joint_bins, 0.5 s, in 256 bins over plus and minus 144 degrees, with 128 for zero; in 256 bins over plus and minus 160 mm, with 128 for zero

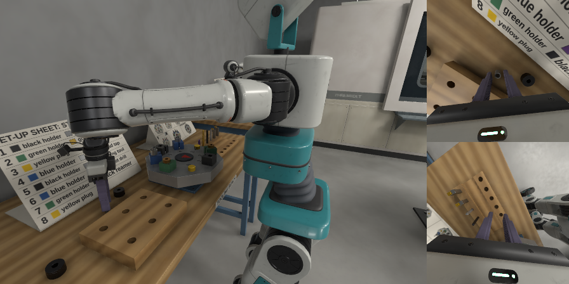R joints 102 80 -94 121 -84 96 -13, 361 -360 192, 0 0 -100, -81 59 0, 30. L joints 89 47 -109 82 -88 70 -98, 520 306 33, 1 0 -100, 73 -68 1, 34. Torso joints 379. Base. Camera -45 691 472, 40 -85 -35, -90 -43 2

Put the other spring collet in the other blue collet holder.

128 128 128 128 128 128 128 59 128 128 128 128 128 128 128 0 128 128 128 128
